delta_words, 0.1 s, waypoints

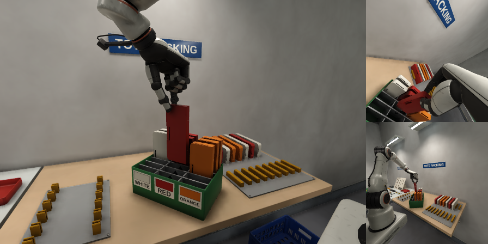R -38 86 577, 22 98 -2, 49 -10 87, 4, tips 21 50 176, 22 85 178, 10 64 90, -15 61 80, -31 59 73. Base. Camera 395, 0 24 97, 100 -2 0

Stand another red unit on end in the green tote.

R down 15 tipaway 0 close 3t503526491i504474490m500500500r500500499l501500500 B500500500
